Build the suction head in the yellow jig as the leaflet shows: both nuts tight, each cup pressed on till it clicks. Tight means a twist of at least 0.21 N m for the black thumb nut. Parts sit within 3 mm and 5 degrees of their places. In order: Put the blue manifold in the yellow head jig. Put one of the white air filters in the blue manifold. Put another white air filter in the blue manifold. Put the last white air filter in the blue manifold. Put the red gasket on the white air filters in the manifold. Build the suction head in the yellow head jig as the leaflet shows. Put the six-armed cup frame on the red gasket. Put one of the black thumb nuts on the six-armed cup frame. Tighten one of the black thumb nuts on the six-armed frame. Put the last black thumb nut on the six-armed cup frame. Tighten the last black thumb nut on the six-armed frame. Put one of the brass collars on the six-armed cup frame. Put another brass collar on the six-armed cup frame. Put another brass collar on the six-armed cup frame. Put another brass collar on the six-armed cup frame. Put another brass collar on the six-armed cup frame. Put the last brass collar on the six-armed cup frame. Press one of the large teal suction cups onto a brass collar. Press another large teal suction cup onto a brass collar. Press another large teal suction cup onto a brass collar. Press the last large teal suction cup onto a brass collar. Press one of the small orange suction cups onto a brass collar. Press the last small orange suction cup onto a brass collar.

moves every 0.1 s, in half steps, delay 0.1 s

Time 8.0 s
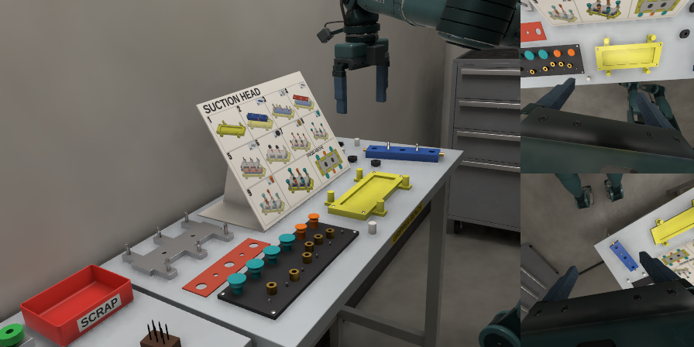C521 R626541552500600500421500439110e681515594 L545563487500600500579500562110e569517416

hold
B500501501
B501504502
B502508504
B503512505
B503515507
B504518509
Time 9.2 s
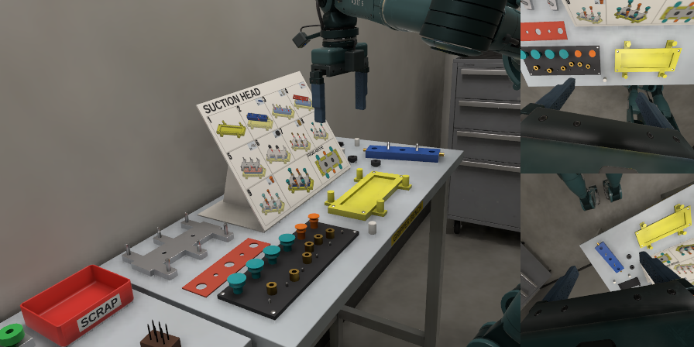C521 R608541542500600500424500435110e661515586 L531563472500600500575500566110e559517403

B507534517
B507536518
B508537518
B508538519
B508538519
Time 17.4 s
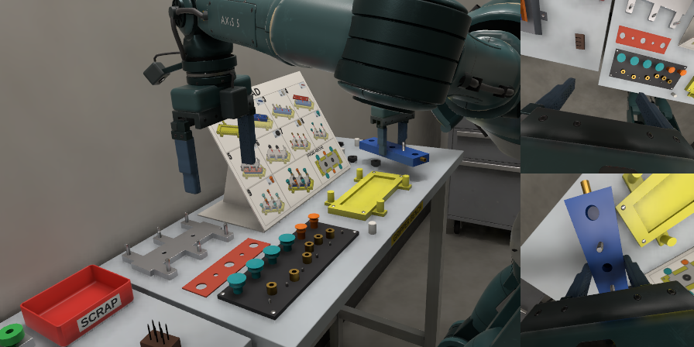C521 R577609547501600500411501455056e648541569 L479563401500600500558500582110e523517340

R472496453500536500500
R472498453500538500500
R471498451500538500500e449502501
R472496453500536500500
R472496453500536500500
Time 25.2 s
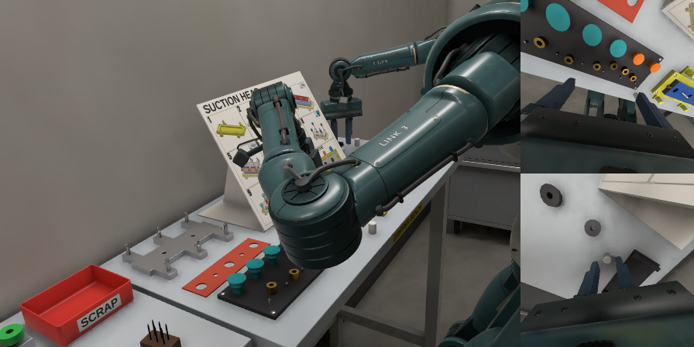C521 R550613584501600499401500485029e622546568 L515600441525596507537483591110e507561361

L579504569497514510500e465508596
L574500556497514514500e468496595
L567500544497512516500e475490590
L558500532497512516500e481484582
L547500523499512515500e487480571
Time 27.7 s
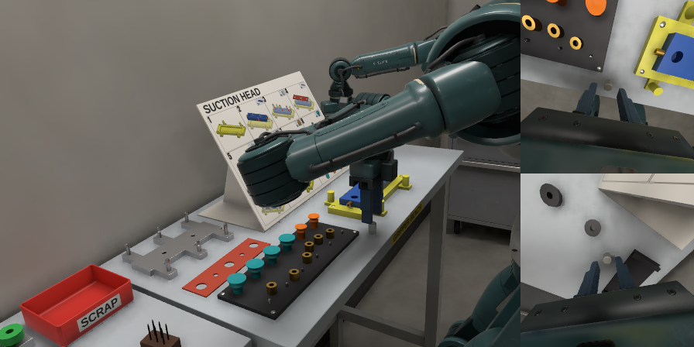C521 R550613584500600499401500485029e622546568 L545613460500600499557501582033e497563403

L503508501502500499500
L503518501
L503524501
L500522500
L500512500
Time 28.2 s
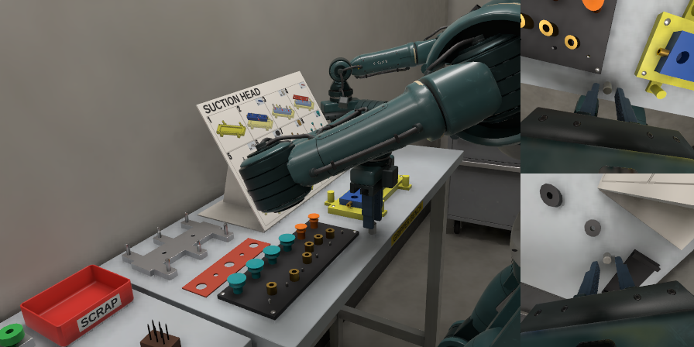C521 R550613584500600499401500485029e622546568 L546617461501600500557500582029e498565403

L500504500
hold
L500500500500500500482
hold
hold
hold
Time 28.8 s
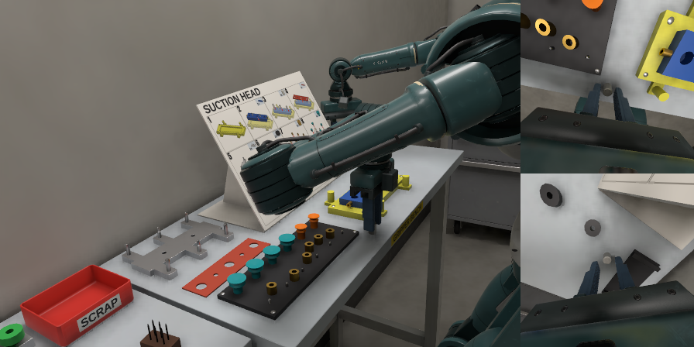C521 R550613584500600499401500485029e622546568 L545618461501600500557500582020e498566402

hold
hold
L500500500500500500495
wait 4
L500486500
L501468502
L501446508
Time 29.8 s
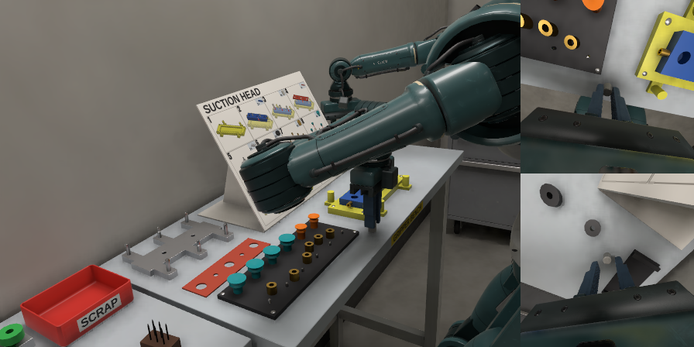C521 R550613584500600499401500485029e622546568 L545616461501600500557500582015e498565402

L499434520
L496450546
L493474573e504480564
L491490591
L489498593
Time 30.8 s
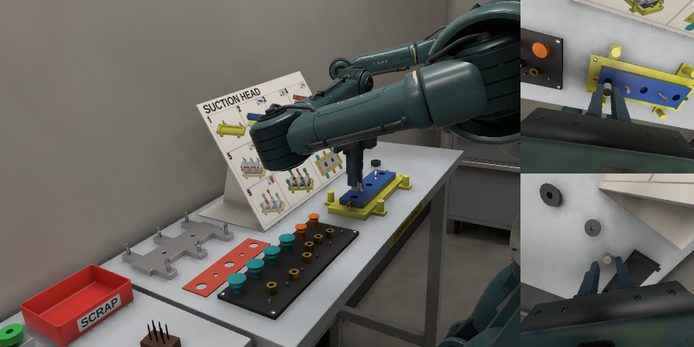C521 R550613584501600499401500485029e622546568 L542608490500600499557500582015e501559427

L500506500
hold
hold
L499502498500498500490
L499504498
L500506500
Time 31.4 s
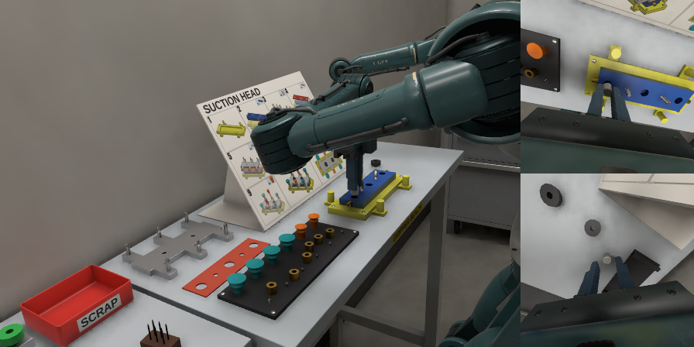C521 R550613584500600499401500485029e622546568 L542609490500600500556500583014e501560427

L500510500
L500510500
L500510500
L500510500
L500512500
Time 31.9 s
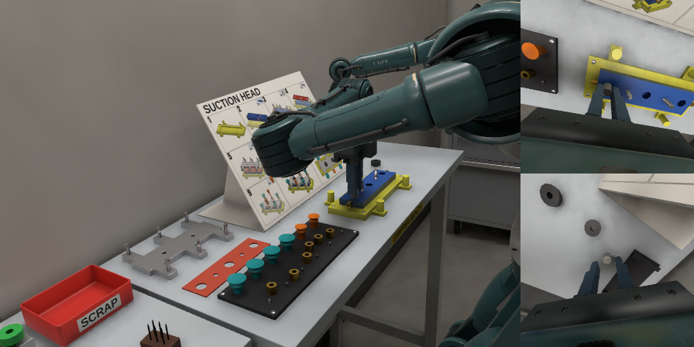C521 R550613584500600499401500485029e622546568 L542612490500600500556500583014e502561427

L500512500
L500510500
L500508500
hold
hold
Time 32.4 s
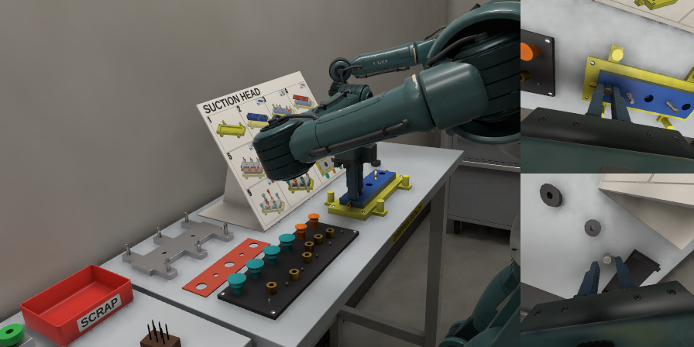C521 R550613584500600499401500485029e622546568 L542615490500600500556500583014e502563426

hold
R500510500 L500500500500500500515
R500520500
R502524499
R500520500
R500512500
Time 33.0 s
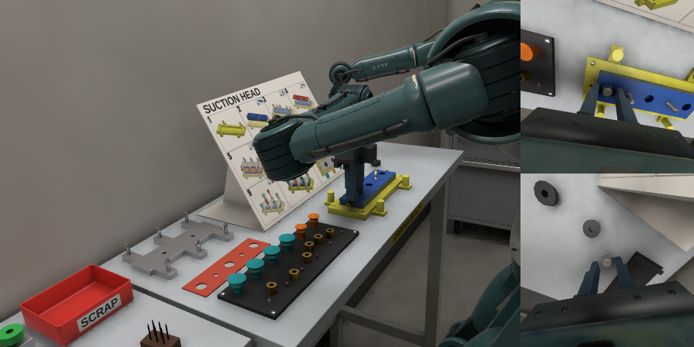C521 R550616584501600499401500485029e621547568 L542615490500600500556500583029e502563426

hold
hold
R500500500500500500483
hold
hold
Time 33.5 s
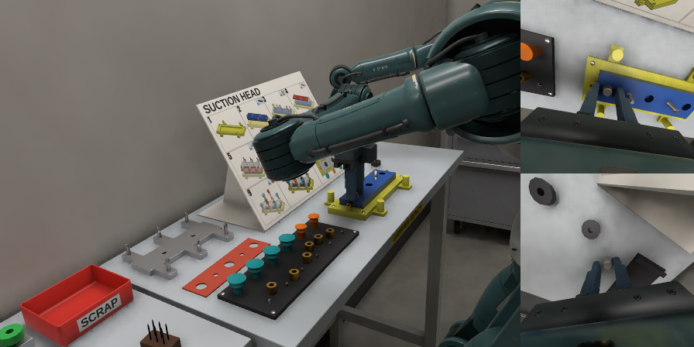C521 R550618584501600499401500485019e621548567 L542615490500600500556500583029e502563426

hold
hold
R500500500500500500495
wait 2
R500484500 L495488498500502500500
R500466500 L489474493500506500535
R499440498 L473472484500516500500
R502422495 L457474475500526500500
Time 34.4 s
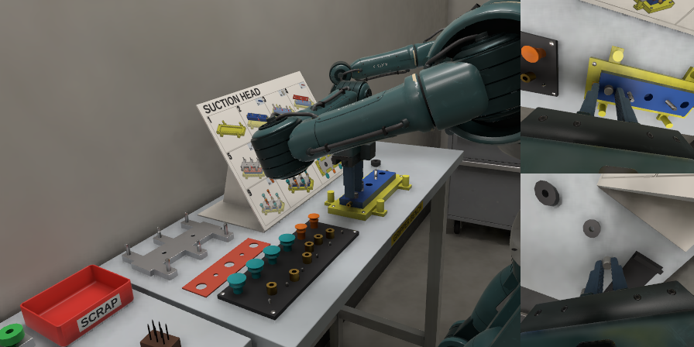C521 R550614584500600499401500485015e622547568 L541612489500600500558500582033e501561425

R509430478 L447476470500532500500
R515454458 L443478467500534500500
R520478433e527484505 L441482466500536500500e480474446
R522494413500502500500 L439488467500536500500e483474447
R518500404 L439492467498536501500
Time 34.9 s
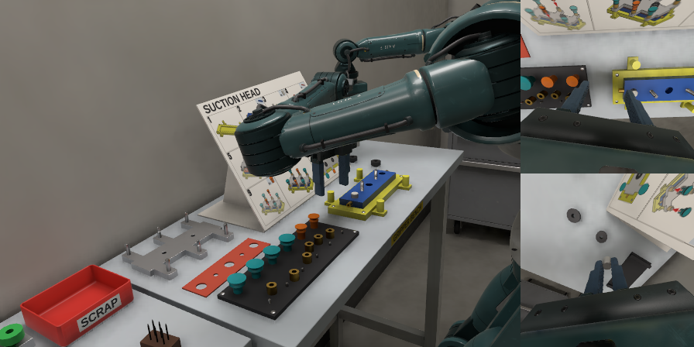C521 R553600575500600500401500485015e627540569 L527606481500600501579499561064e496555412

R513502402 L441496466498536501500
R508502399 L441498466500536500500
R503500399 L439500467500536500500
R500500400 L438500465500536500500
R497502399 L441500466500536500500
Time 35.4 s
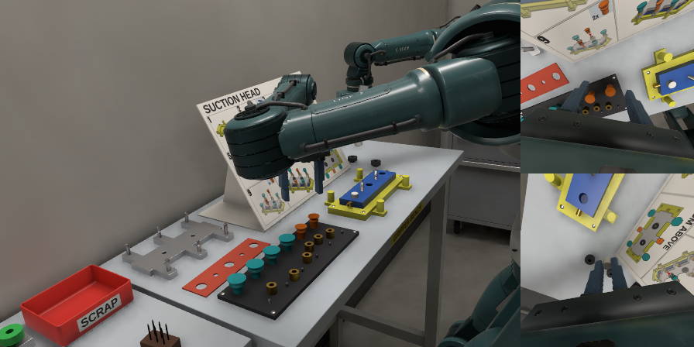C521 R556599547500600500401500486015e628541569 L510605472501600500595499530064e493551398

R495502398 L443500466500536500500
R491500399e443500489 L442500464500536500500
R489500400 L443500461500536500500
R488502404 L445500460498536501500
R490520427 L448500457498536501500
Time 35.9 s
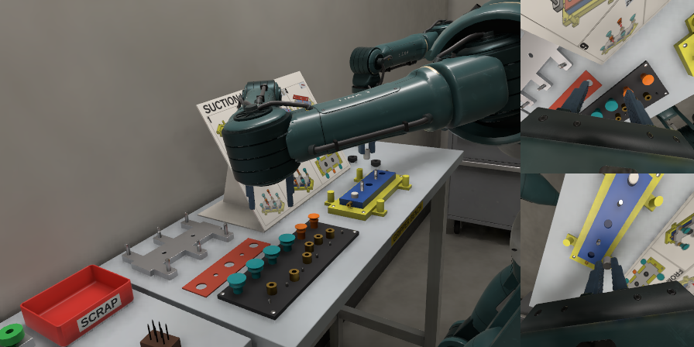C521 R554600519500600500401500486015e613542566 L494605462501600500600499496064e494548386

R493536451 L451500454500536500500
R497540475 L456512450500536500500
R500532494 L459524447501536502500e511494460
R500520500 L459538447501536502500e512496462
L461546450500532500500
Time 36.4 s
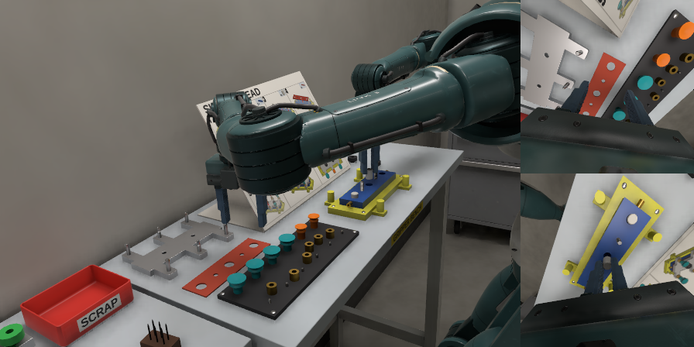C521 R553608507500600500401500486015e604547562 L481607448501600500592499462064e497546375

L472540463500524500500
L483526476500516500500
L491514488
hold
L500500500
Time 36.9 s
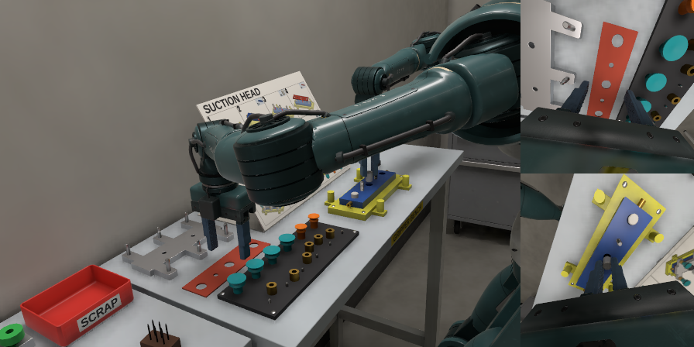C521 R553608507500600500401500486015e604548562 L474616439501600500583499444064e499548370

hold
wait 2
R500502500500502500490
R500504500
R500508500
R499508498
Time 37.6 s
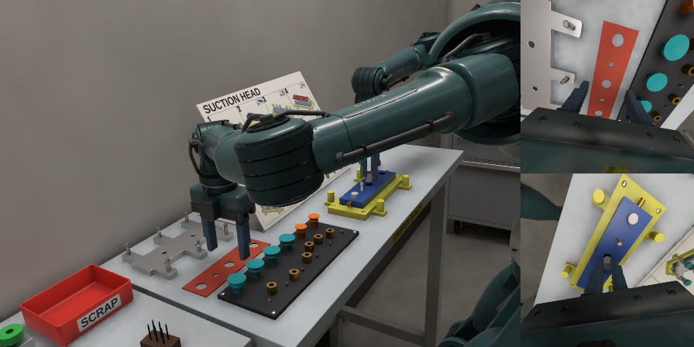C521 R553609507500600500401500487014e604548562 L474616439501600500583499445064e499548370

R499510498
R500510500
R500510500
R500508500
R500508500
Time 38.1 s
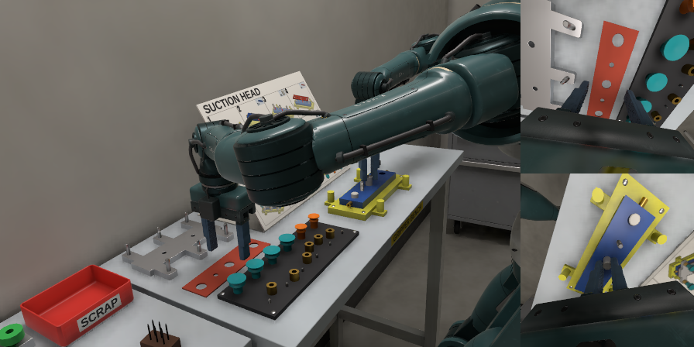C521 R553611507500600500401500487014e604549562 L474616439501600500583499445064e499548370

R500510500
R500510500
R500508500
hold
R500502500
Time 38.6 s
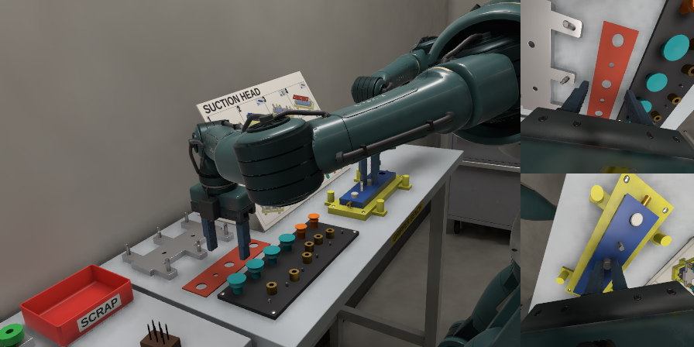C521 R553614507500600500401500487014e604551561 L474616439501600500583499445064e499548370

hold
hold
R500500500499502498515
hold
hold
hold
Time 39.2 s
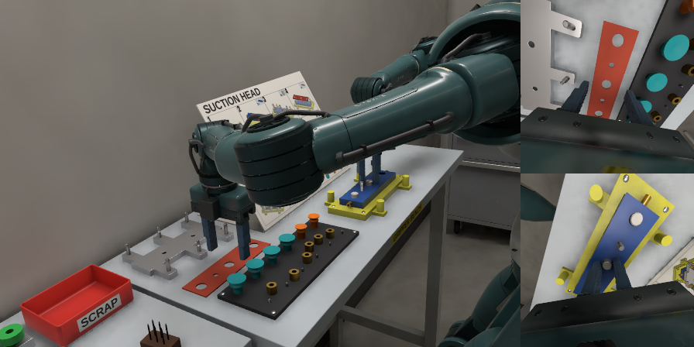C521 R553614507501600500401501488027e604551561 L474616439501600500583499445064e499548370

R500498500
R500484500
R501468502
R508456516501498502500
R517454536500496500500
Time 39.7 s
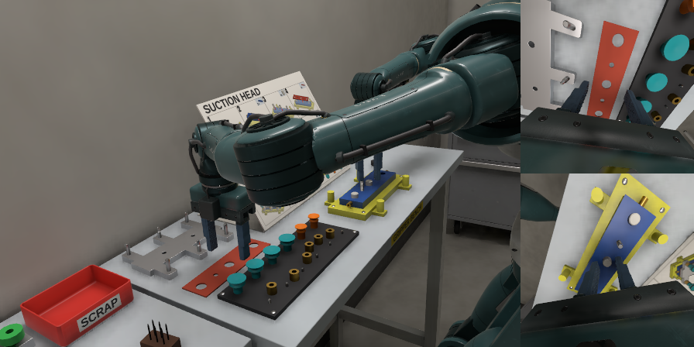C521 R553611507501600500401501488029e604549562 L474616439501600500583499445064e499548370

R529470562500496500500
R538490582500494500500
R544500591500492500500
R542500593500492500500
R539500596500492500500
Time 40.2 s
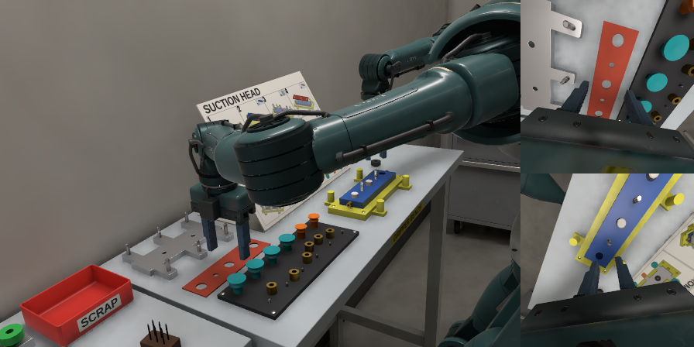C521 R561604525500600499401500483029e622544568 L474616439501600500583499445064e499548370

R536500598500494500500
R529502598500494500500e564482500
R522502601502492499500e551484499
R516500603502492499500
R510500603500492500500
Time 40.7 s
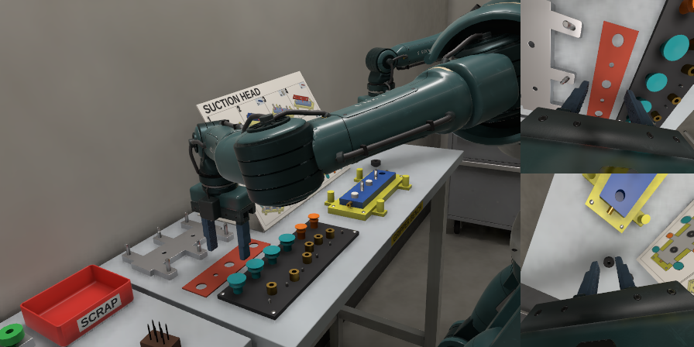C521 R570604553500600499403500476029e643540570 L474616439501600500583499445064e499548370

R504500603500492500500
R497500601502492499500
R491500603502492499500
R484500602502492499500
R479500599503494501500
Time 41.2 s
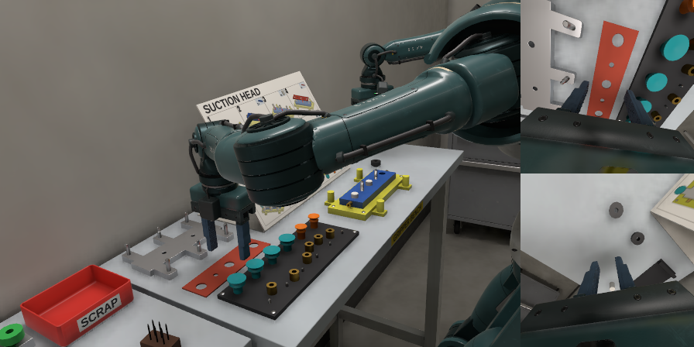C521 R571604581500600499405500469029e644540569 L474616439501600500583499445064e499548370

R477502596501494502500
R481518575500494500500
R485534552502496499500
R491540527
R496536508
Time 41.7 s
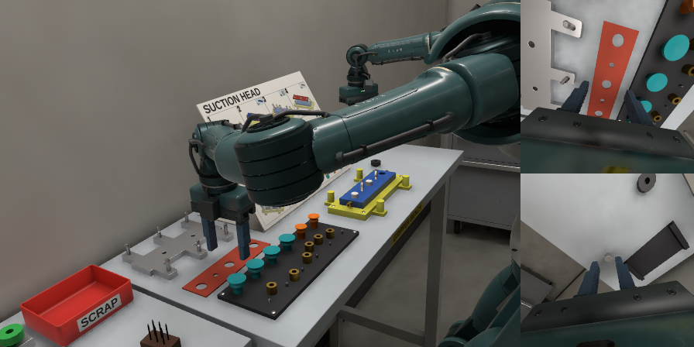C521 R566608604500600498407500464029e631543570 L474616439501600500583499445064e499548370

R497522499
hold
hold
hold
R500510500
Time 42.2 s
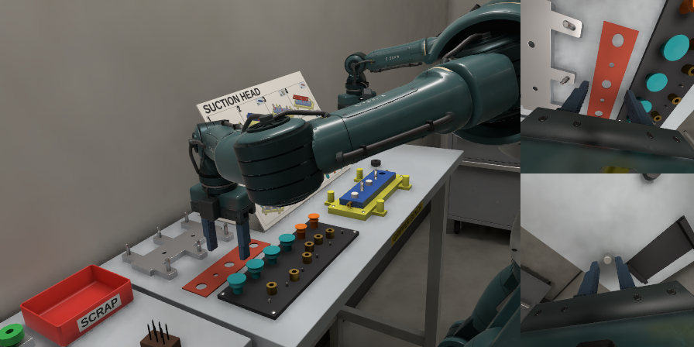C521 R565613605500600499407500463029e630545569 L474616439501600500583499445064e499548370

R500520500
R500524500
R500522500
R500514500
hold
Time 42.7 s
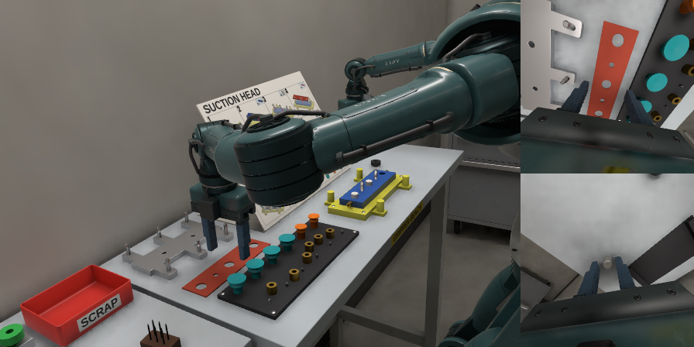C521 R565618605500600499407500464029e629547569 L474616439501600500583499445064e499548370

hold
R500500500500500500482
hold
hold
hold
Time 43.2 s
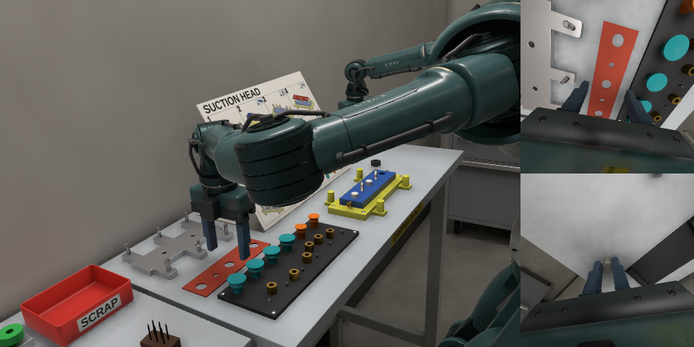C521 R565618605500600499407500464015e629547569 L474616439501600500583499445064e499548370

hold
R500500500500500500495
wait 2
R500482500
R499464498
R500442489
R501432474
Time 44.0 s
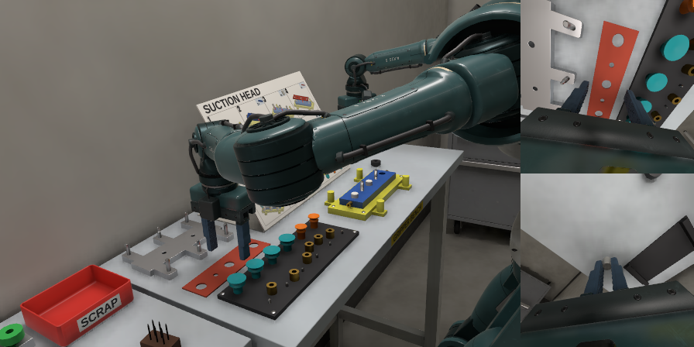C521 R565613604500600499407500464015e630545569 L474616439501600500583499445064e499548370

R501450444e533470503
R499476415e530484502
R498494401e532498499
R500500394e525498499
R500502394
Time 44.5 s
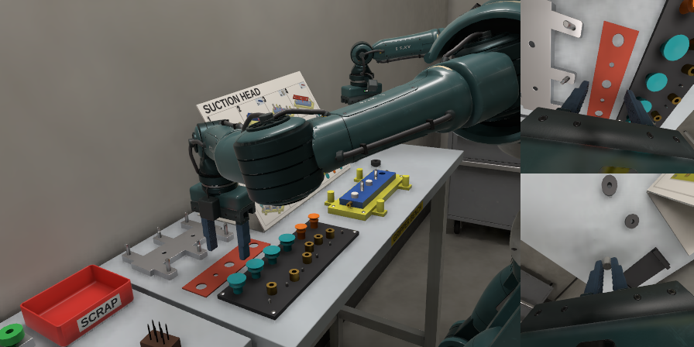C521 R565604584500600500407500464015e637540570 L474616439501600500583499445064e499547370

R499500392
R499502392
R500502394
R498502394
R497500393
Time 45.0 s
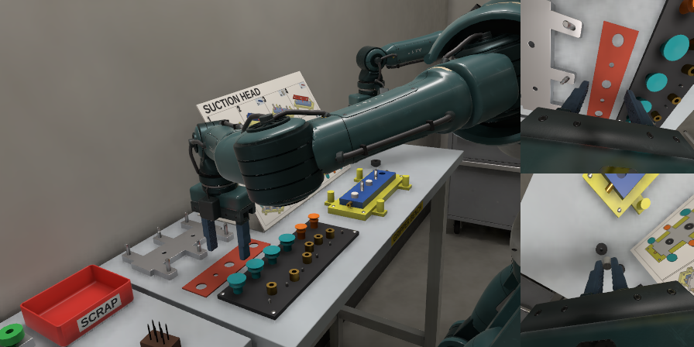C521 R565604555500600500407500464015e639541570 L474616439501600500583499445064e499548370

R499500392
R498502396e454504497
R499506409e452502496
R499510428
R499520458
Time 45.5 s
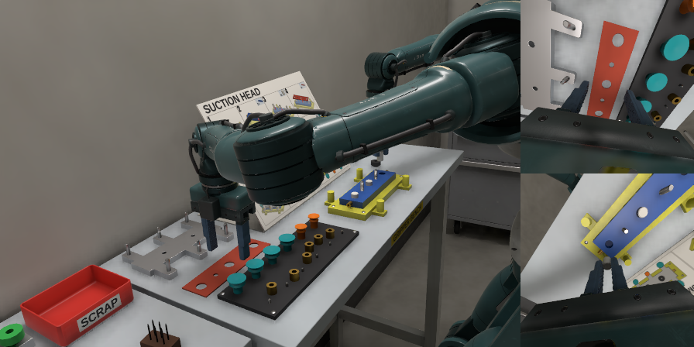C521 R565605527500600500407500464015e628542569 L474616439501600500583499445064e499547370

R500526483
R501520496
hold
hold
hold
R501502502500502500490
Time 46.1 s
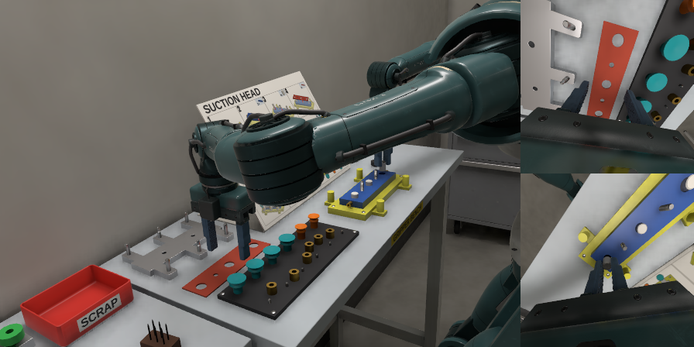C521 R565609523500600499407500464015e624545568 L474616439501600500583499445064e499547370

R498506501
R500508500
R500510500
R500512500
R500510500
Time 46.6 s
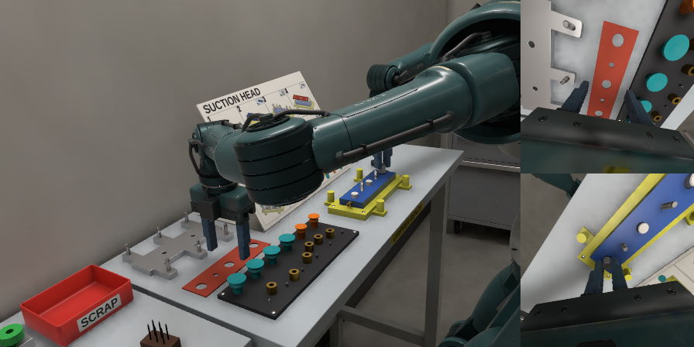C521 R565611523500600500407500464015e624546568 L474616439501600500583499445064e499547370

R500510500500502500500
R500510500
R500510500
R500510500
hold
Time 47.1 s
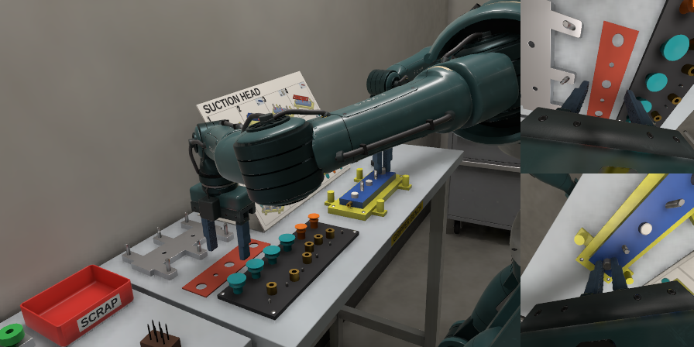C521 R565614523500600499406500465015e624547568 L474616439501600500583499445064e499547370

R500502500
hold
hold
R500500500500500500515 L500514500500502500500
L498528501
L498532501
